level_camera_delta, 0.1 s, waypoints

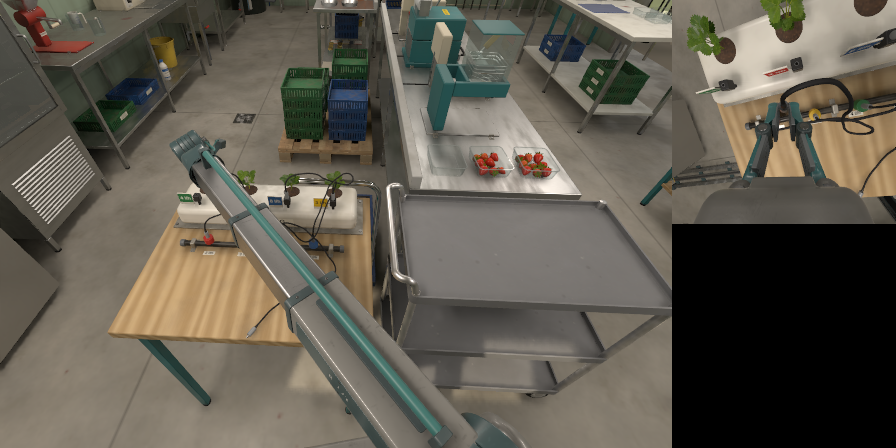R -363 658 788, -1 91 42, 96 13 -25, 12. Base. Camera 882, 0 72 70, 100 0 0

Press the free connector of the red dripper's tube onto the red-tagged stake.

R529512554527485481489 B500500500
